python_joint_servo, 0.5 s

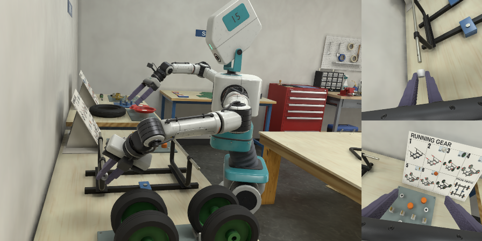R joints 112 53 -103 110 83 -49 -151, 579 -144 241, 59 39 -71, 55 -84 0, 128. L joints 108 94 -112 56 135 -72 -122, 432 657 136, 61 -36 -71, -79 -35 -50, 20. Torso joints 352. Base. Camera 105 1524 533, 12 -97 -22, -99 -14 8
right.servo_j([1.952, 0.932, -1.800, 1.915, 1.455, -0.852, -2.633])
right.gripper.move(0.128)
left.servo_j([1.881, 1.637, -1.953, 0.980, 2.352, -1.254, -2.133])
left.gripper.move(0.020)
torso.move(0.352)
base.move(0.000, 0.000, 0.000)

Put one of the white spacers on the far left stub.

left.servo_j([1.871, 1.672, -1.924, 1.137, 2.298, -1.176, -2.029])
left.gripper.move(0.000)
